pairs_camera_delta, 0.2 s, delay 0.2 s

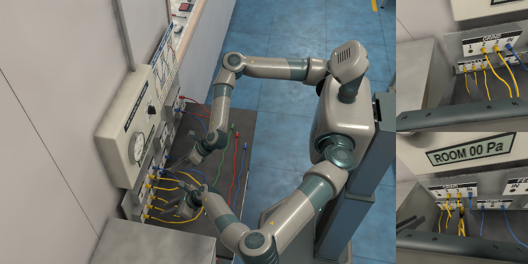R -106 160 1567, -71 50 49, 23 -50 84, 16. L -133 322 1474, -66 35 67, 24 -74 63, 30. Base. Camera 1515, -4 -66 -75

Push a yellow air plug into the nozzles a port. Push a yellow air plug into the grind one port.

R: position x=-45 y=+89 z=-50 rotation rx=-7.2 ry=-1.3 rz=+0.6 grip=-16 | L: position x=+30 y=+5 z=-48 rotation rx=+0.5 ry=-0.6 rz=-1.0
